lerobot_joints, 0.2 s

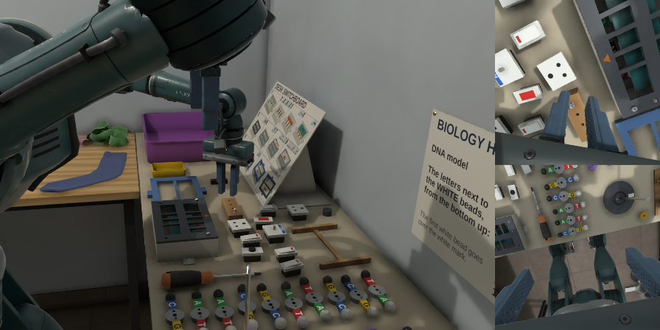R joints 120 25 -87 106 -59 97 -96, 349 -50 389, 0 0 -100, 0 -100 0, 110. L joints 72 57 -82 99 -100 84 -86, 462 294 106, 0 -1 -100, -79 61 -1, 20. Torso joints 408. Base. Camera 244 -726 562, 24 91 -35, 97 -24 4
{"right_j1.pos": 120.0, "right_j2.pos": 25.3, "right_j3.pos": -86.6, "right_j4.pos": 106.2, "right_j5.pos": -59.2, "right_j6.pos": 97.3, "right_j7.pos": -96.2, "right_grip.pos": 100, "left_j1.pos": 72.0, "left_j2.pos": 57.4, "left_j3.pos": -82.3, "left_j4.pos": 99.0, "left_j5.pos": -100.2, "left_j6.pos": 83.7, "left_j7.pos": -86.2, "left_grip.pos": 18, "t1.pos": 408.0, "forward.pos": 0.0, "left.pos": 0.0, "turn_left.pos": 0.0}

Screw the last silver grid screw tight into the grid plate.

{"right_j1.pos": 120.1, "right_j2.pos": 25.2, "right_j3.pos": -86.5, "right_j4.pos": 105.9, "right_j5.pos": -59.1, "right_j6.pos": 97.5, "right_j7.pos": -96.2, "right_grip.pos": 100, "left_j1.pos": 73.3, "left_j2.pos": 57.6, "left_j3.pos": -83.4, "left_j4.pos": 93.9, "left_j5.pos": -99.2, "left_j6.pos": 82.9, "left_j7.pos": -65.7, "left_grip.pos": 18, "t1.pos": 406.0, "forward.pos": -0.1, "left.pos": 0.0, "turn_left.pos": 0.0}
